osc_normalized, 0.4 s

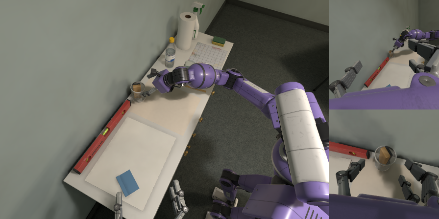R 771 -195 132, 71 0 -71, 0 -100 0, 106. L 497 303 399, 59 -80 -10, -81 -58 -10, 128. Camera 439 384 920, 20 -52 -83, -90 -43 5

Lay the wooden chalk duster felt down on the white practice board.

[0.122, -0.012, -0.122, 0.000, 0.000, -0.001, -0.66, 0.000, -0.002, 0.000, 0.000, 0.000, -0.001, -1.00]
